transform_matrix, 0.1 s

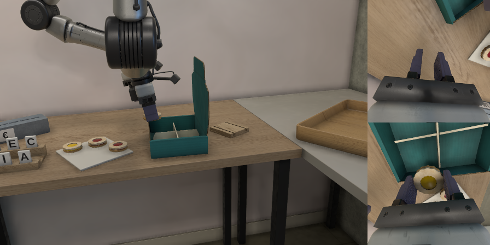R 123 32 895, 17 -4 -99, -23 -97 0, 55. L 138 194 914, 11 -20 -97, -87 -49 0, 26. Base. Camera -139 -894 1181, 35 88 -32, 92 -39 -4
right matrix: 0.958 -0.233 0.167 0.123 -0.229 -0.973 -0.043 0.032 0.172 0.003 -0.985 0.895; gripper: 0.055
left matrix: 0.482 -0.869 0.112 0.138 -0.846 -0.495 -0.198 0.194 0.227 0.001 -0.974 0.914; gripper: 0.026
base: 0.000 0.000 0.000

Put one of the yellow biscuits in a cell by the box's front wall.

right matrix: 0.952 -0.258 0.166 0.156 -0.254 -0.966 -0.047 0.043 0.173 0.003 -0.985 0.888; gripper: 0.054
left matrix: 0.482 -0.869 0.112 0.138 -0.846 -0.494 -0.199 0.195 0.228 0.001 -0.974 0.914
